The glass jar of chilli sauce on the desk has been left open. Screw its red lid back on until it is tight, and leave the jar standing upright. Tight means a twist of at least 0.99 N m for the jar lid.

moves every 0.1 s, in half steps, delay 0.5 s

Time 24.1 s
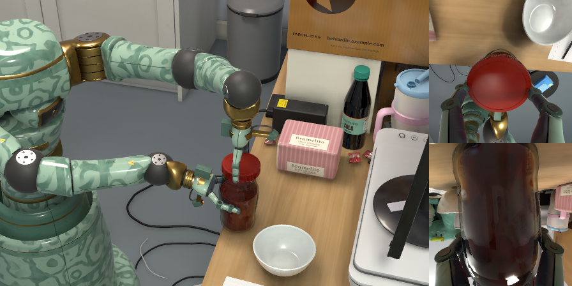C538 R511737511595519474526500596069t500460596i500540597e408723515 L511718511500600500475500403064t500536597i500461598e486697566

hold
hold
L495498503
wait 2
L494500501
L491502500
L491506500
L494508501
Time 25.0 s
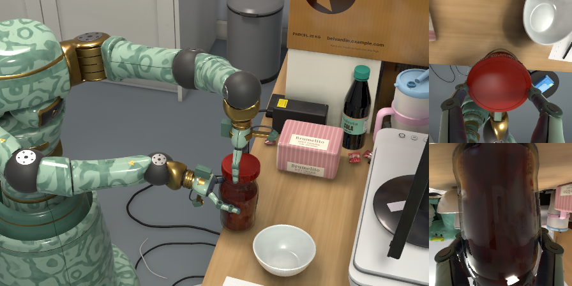C538 R511737511595519474526500596069t500460596i500540597e408723515 L510718511500600500475500403064t500536597i500461598e486697566

L495508503
L496508502499488498500
L496506502500476500500
L496506502500474500500
L496504502500474500500
L497504504500474500500
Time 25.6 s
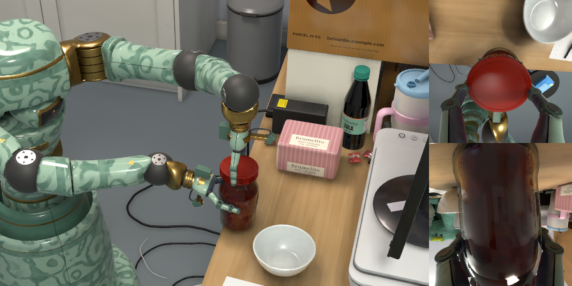C538 R511737511595519474526500596069t500460596i500540597e408723515 L510720511500600500475500403064t500536597i500461598e487699567

L496504502500476500500
L496504502500484500500
L495506503
L495506503
L496506502
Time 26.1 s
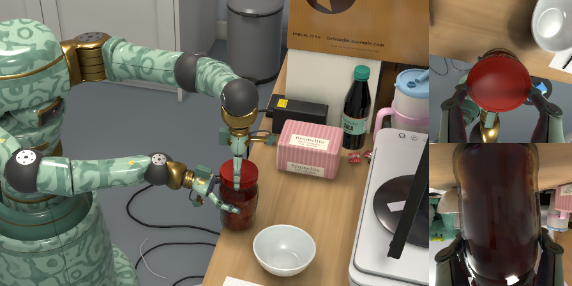C538 R511737511595519474526500596069t500460596i500540597e408723515 L510722511500600500496500400064t500536597i500461598e487700567

L496506502
L496506502
L496506502
hold
L496498502
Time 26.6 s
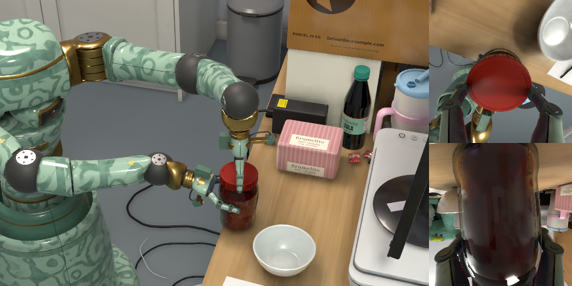C538 R511737511595519474526500596069t500460596i500540597e408723515 L510724511500600500505500400064t500536597i500461598e488701567

hold
L496500502
hold
hold
hold
L496500502499532498500
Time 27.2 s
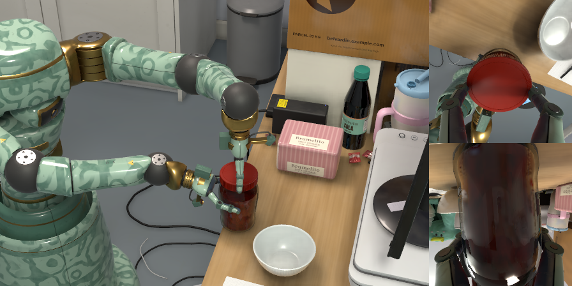C538 R511737511595519474526500596069t500460596i500540597e408723515 L510724511500600500505500400064t500536597i500461598e487701567

L495498503499564498500
L495498503500586500500
L494500501500598500500
L494500501500604500500
L495498503500604500500
L495498503500604500500e497496499
L495500503498604501500
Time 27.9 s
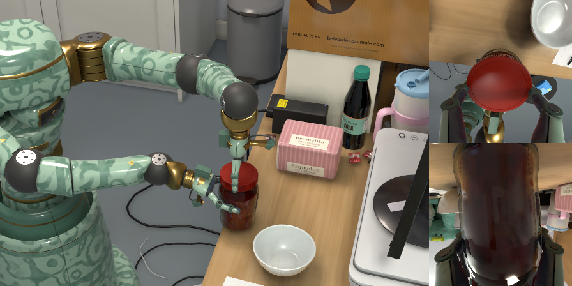C538 R511737511595519474526500596069t500460596i500540597e408723515 L510724511500600500475500403064t500536597i500461598e488701567

R496498502 L495500503498604501500
L495500503500604500500
L496498505500604500500
L496498505500604500500
L496500505500604500500e500494500
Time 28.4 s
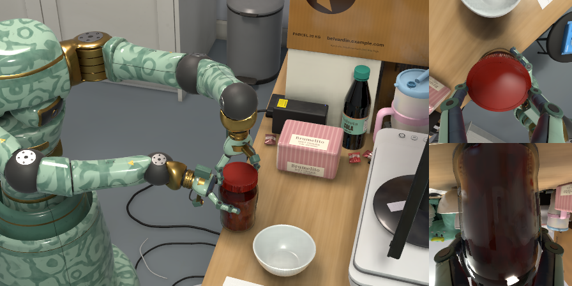C538 R511737511595519474527500596069t500460596i500540597e408723515 L509724512500600501407500464064t500536597i500461598e488701568

L496500505501604502500
L497498504501604502500
L496500502500604500500
L496500502500602500500
L497498504503604501500
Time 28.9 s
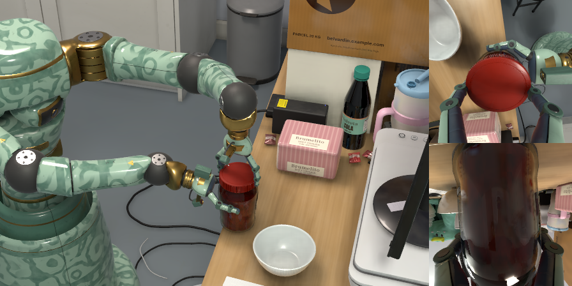C538 R511737511595519474527500596068t500460596i500539597e408723515 L509724512501600500423501564064t500535597i500460598e488701569

L497500504502604499500
L496500502502602499500
L496500502502590499500e496492493
L496500502502578499500
Ri500442474 L497500504502560499500
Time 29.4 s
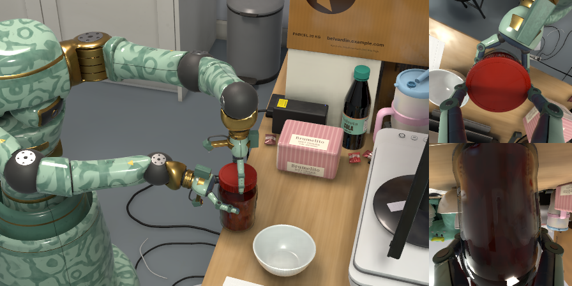C538 R511737511595519474526500596068t500460596i500539597e407723515 L510724512500600499508501600064t500535597i500460598e488701569

L496502502502546499500
L496502502500540500500
L496504502500538500500
L496504502502538499500
L496504502502538499500
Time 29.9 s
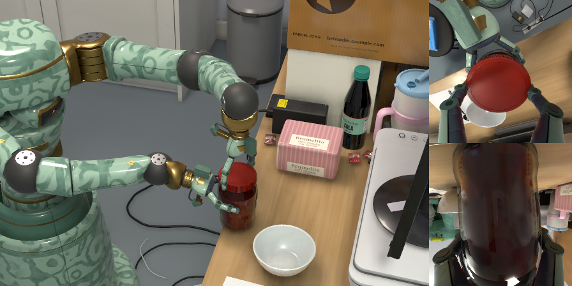C538 R511737511595519474526500596068t500460596i500540597e407723514 L510724512500600499572500569064t500535597i500461598e488700569

L496504502502538499500
L497504504502538499500
L497504504502540499500
L497504504502540499500
L497504504502532499500
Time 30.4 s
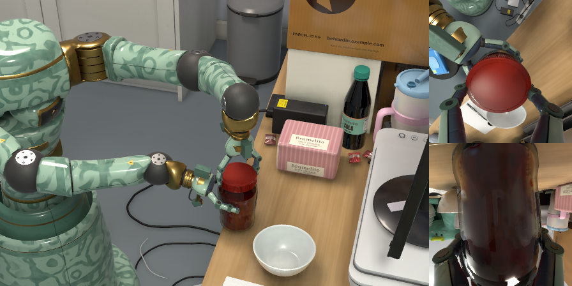C538 R511737511595519474527500596068t500460596i500540597e408723515 L510725512500600499592500539064t500536597i500461598e488700569

Rt500541492 L497504504502522499500
L499504503499518498500
L499504503499520498500
L497504504502520499500
L497504504502520499500
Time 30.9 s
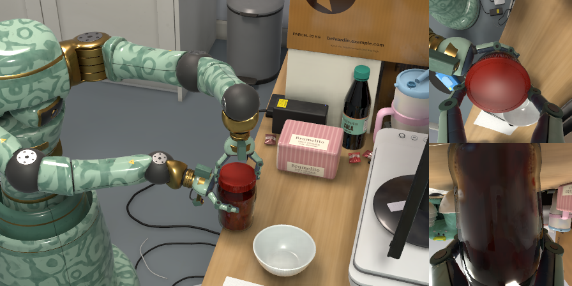C538 R511737511594519472529500596065t500462594i500538597e408724515 L510725512500600500600501508064t500535597i500460598e488700568

L499502503501520497500
L499502503501520497500i500561472
Rt500544492i500446475 L499504503502520499500
R496498500500500500500 L496498502500498500500
hold
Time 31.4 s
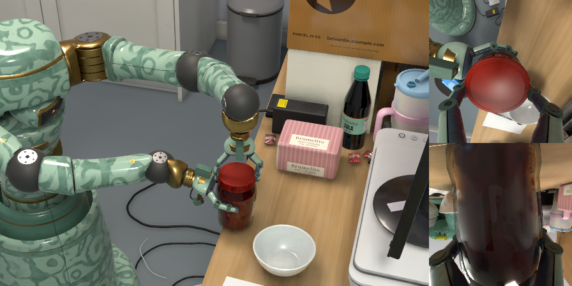C538 R511737511594519471530500596066t500461594i500537597e408724516 L510725512499600500600501497064t500535597i500459598e488701568

Lt500464490i500562468
hold
hold
L496498502499512498500
L496498502499520498500
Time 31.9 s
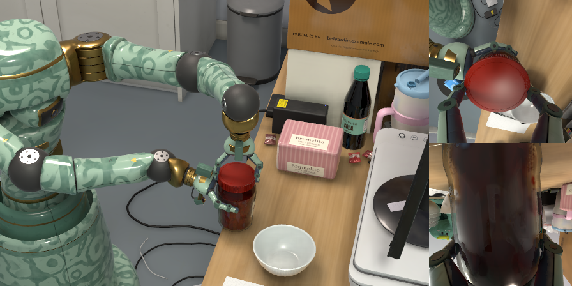C538 R512737511593519468532499595066t500460594i500536597e409724516 L510725511499600500600501495064t500534597i500459597e488701568

L496498502500522500500i500562469
L496498502500518500500i500561472
L497498504502514499500
Rt500547492i500449476
hold
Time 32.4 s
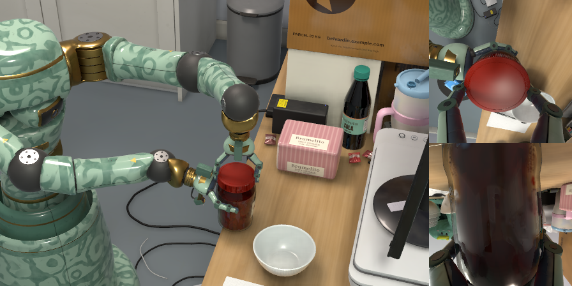C538 R512737511593519469532499595066t500459593i500536597e409724516 L510725511500600499599500489064t500534597i500459597e488701568

L497500504499508498500
hold
hold
Rt500537498i500458487 L499498503
R494498501t500513502i500484500 L499496503
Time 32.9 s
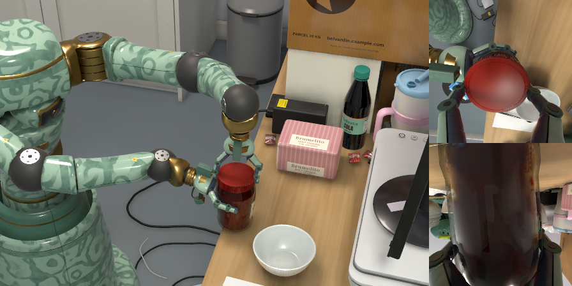C538 R512737511593519468533499594065t500458593i500535597e409724517 L510725511499600500599501483064t500534597i500459597e488701568

R492498502t500499500i500501500
R490498503t500497499i500503500 L497494504
Rt500496500i500504501 Lt500465491i500563468
R491498500t500491501i500510500 L496492502
R484498504t500494503i500511499
R472498508t500498503 L495492503
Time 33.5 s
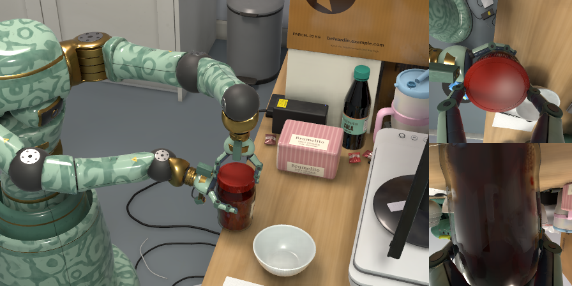C538 R512737511593519468533499594068t500457593i500536597e409724516 L510725511499600500599501483064t500534597i500459597e488701568

R449496515t500502502i500502499 L495492503
R429496524i500499500 L497490504
R419494527 L501488506
R420490524 L508488511
R432490520 L525490521
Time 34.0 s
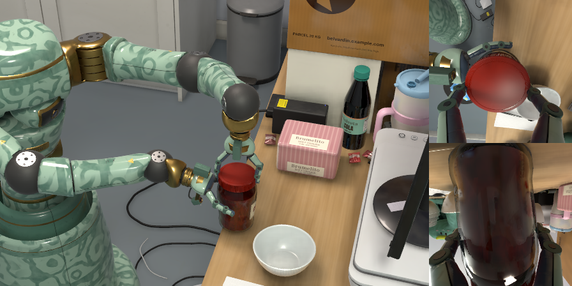C538 R510737512594519470530500595083t500448594i500548597e407724514 L510724511500600500598500480064t500535597i500460597e488700568

R449490518 L539494531
R464492512 L545492535
R475494509 L543492534
R486496503 L529500525
R495496503 L516506517
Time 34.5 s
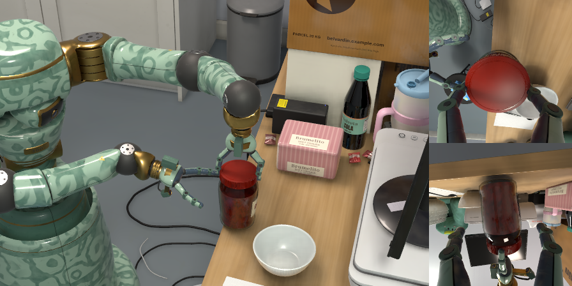C538 R491736517594519471530500595083t500450596i500550597e393727502 L512723513500600500598500480064t500535597i500460597e488699569

L505506509
L498502505
L495500503
hold
hold
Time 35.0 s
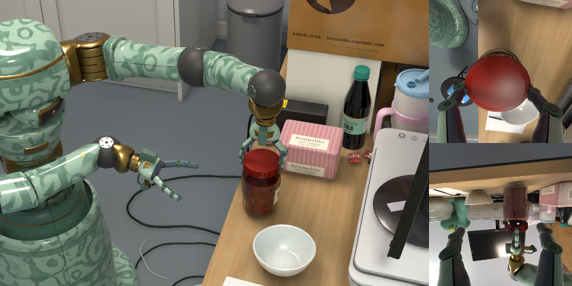C538 R484735520594519471530500595083t500450596i500550597e389728500 L523723520500600499598500480064t500535597i500460597e489699571

hold
hold
L496498502t500480499i500540494
Lt500499500i500502500
Lt500502500i500497500
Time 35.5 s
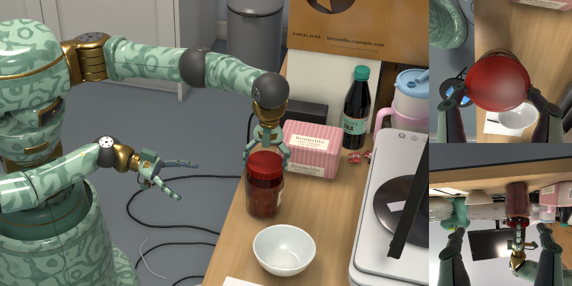C538 R484735520594519471530500595083t500450596i500550597e389728500 L524725521500600500598500480064t500535597i500460597e489700571

Lt500503500i500495500
Lt500509499i500493500
L495498503t500509499
Lt500506499i500499500
Li500503500
L493486504t500504500i500499500
L492462506
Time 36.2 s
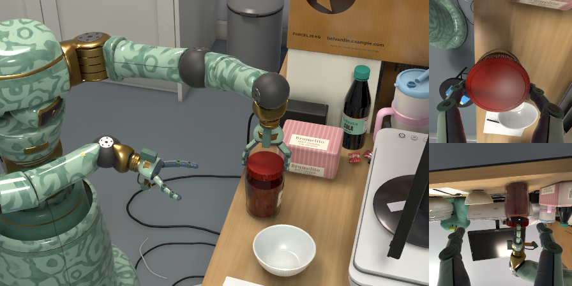C538 R484734520594519471530500595083t500450596i500550597e389728500 L524724520500600500598500480072t500539597i500456597e489700571

L482434514t500502500
L469414523e494456510
L461414529e496450527
L459432533e500456538
L464456530e501466536
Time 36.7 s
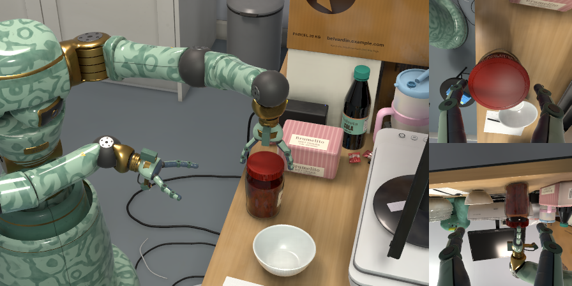C538 R484735520594519471530500595083t500450596i500550597e389728500 L524723521500600500598500480083t500549596i500452597e489699571

Re501494497 L471472522e500478525
L480482513e499488512
hold
hold
hold
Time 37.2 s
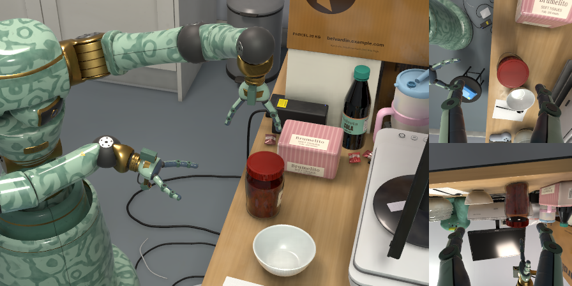C538 R484735520594519471530500595083t500450596i500550597e389728500 L515703528500600500598500480083t500549596i500450597e489687579

hold
hold
hold
hold
hold
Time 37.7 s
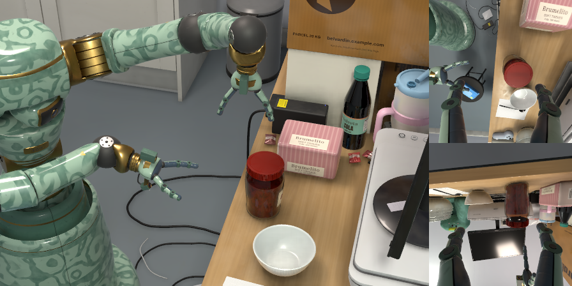C538 R484735520594519471530500595083t500450596i500550597e389727500 L513701529500600500598500480083t500549596i500450597e489685582

hold
hold
hold
hold
hold
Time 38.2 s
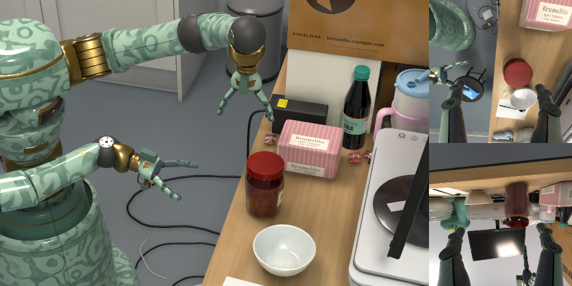C538 R484735520594519471530500595083t500450596i500550597e389727500 L513701529500600500598500480083t500549596i500450597e489685581

done
